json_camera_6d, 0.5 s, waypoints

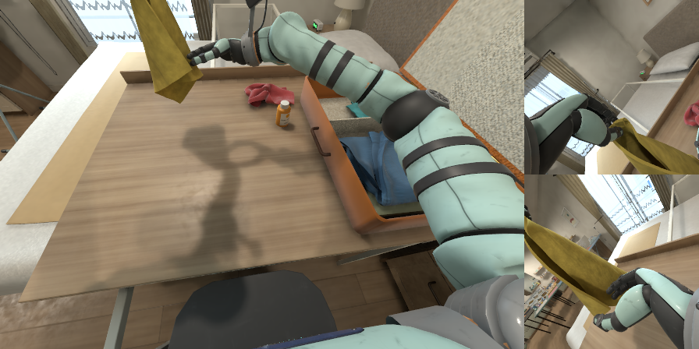R -150 -258 390, -87 46 -19, -45 -55 71, 37, tips 13 14 104, 18 64 106, 4 64 105. L -214 -385 261, 2 20 98, -11 97 -19, 2, tips 14 -34 103, 18 -50 105, 4 -48 104. Base. Head -9 46. Camera 428, 3 -55 -84
{"right": {"position": [-0.150, -0.258, 0.390], "rotation": [-0.225, -0.697, -0.681, -0.446, -0.548, 0.708], "gripper": 0.037, "thumb": [0.013, 0.014, 0.104], "index": [0.018, 0.064, 0.106], "middle": [0.004, 0.064, 0.105]}, "left": {"position": [-0.214, -0.385, 0.261], "rotation": [0.993, 0.109, -0.040, -0.115, 0.974, -0.194], "gripper": 0.002, "thumb": [0.014, -0.034, 0.103], "index": [0.018, -0.050, 0.105], "middle": [0.004, -0.048, 0.104]}, "base": [0.000, 0.000, 0.000], "head": [-0.149, 0.798]}

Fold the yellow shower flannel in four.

{"right": {"position": [-0.149, -0.258, 0.391], "rotation": [-0.225, -0.697, -0.681, -0.446, -0.548, 0.708], "gripper": 0.037, "thumb": [0.013, 0.014, 0.104], "index": [0.018, 0.065, 0.106], "middle": [0.004, 0.065, 0.105]}, "left": {"position": [-0.214, -0.385, 0.261], "rotation": [0.993, 0.110, -0.039, -0.115, 0.974, -0.194], "gripper": 0.000, "thumb": [0.015, -0.047, 0.098], "index": [0.017, -0.040, 0.101], "middle": [0.004, -0.044, 0.104]}, "base": [0.000, 0.000, 0.000], "head": [-0.149, 0.798]}
